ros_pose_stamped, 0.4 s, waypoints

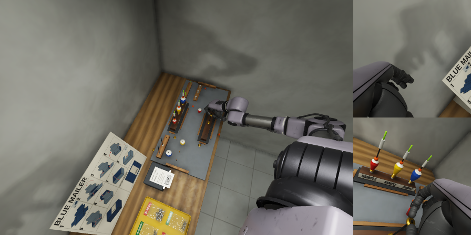R 317 -571 159, 1 3 -100, 98 -21 0, 3, tips 16 32 107, 22 58 110, 5 44 69, -11 41 62, -27 38 56. L 450 340 396, 0 0 -100, -100 0 0, 96, tips 15 12 123, 26 -105 124, 5 -106 125, -16 -106 122, -40 -102 103. Base. Head -54 60. Camera 199 -54 987, 29 -40 -87, -81 -58 0
right_pose: {position: {x: 0.3174, y: -0.5710, z: 0.1586}, orientation: {x: -0.778, y: -0.628, z: -0.015, w: 0.009}}
right_gripper: {position: 0.0035}
right_thumb: {thumb_x: 0.0159, thumb_y: 0.0322, thumb_z: 0.1075}
right_index: {index_x: 0.0218, index_y: 0.0578, index_z: 0.1101}
right_middle: {middle_x: 0.0050, middle_y: 0.0437, middle_z: 0.0690}
right_ring: {ring_x: -0.0115, ring_y: 0.0408, ring_z: 0.0616}
right_little: {little_x: -0.0273, little_y: 0.0383, little_z: 0.0560}
left_pose: {position: {x: 0.4498, y: 0.3404, z: 0.3956}, orientation: {x: -0.707, y: 0.707, z: 0.000, w: 0.000}}
left_gripper: {position: 0.0960}
left_thumb: {thumb_x: 0.0150, thumb_y: 0.0120, thumb_z: 0.1231}
left_index: {index_x: 0.0259, index_y: -0.1054, index_z: 0.1244}
left_middle: {middle_x: 0.0050, middle_y: -0.1062, middle_z: 0.1253}
left_ring: {ring_x: -0.0161, ring_y: -0.1063, ring_z: 0.1217}
left_little: {little_x: -0.0397, little_y: -0.1020, little_z: 0.1032}
base: {forward: 0.0000, left: 0.0000, turn_left: 0.000}
head: {pan: -0.948, tilt: 1.052}

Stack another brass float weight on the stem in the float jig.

right_pose: {position: {x: 0.3168, y: -0.5733, z: 0.1420}, orientation: {x: -0.771, y: -0.621, z: -0.110, w: 0.082}}
right_gripper: {position: 0.0006}
right_thumb: {thumb_x: 0.0159, thumb_y: 0.0336, thumb_z: 0.1074}
right_index: {index_x: 0.0218, index_y: 0.0560, index_z: 0.1093}
right_middle: {middle_x: 0.0050, middle_y: 0.0435, middle_z: 0.0693}
right_ring: {ring_x: -0.0113, ring_y: 0.0409, ring_z: 0.0616}
right_little: {little_x: -0.0270, little_y: 0.0384, little_z: 0.0559}
left_pose: {position: {x: 0.4495, y: 0.3400, z: 0.3956}, orientation: {x: -0.707, y: 0.707, z: 0.000, w: 0.000}}
left_thumb: {thumb_x: 0.0150, thumb_y: 0.0119, thumb_z: 0.1231}
base: {forward: -0.0001, left: 0.0002, turn_left: 0.000}
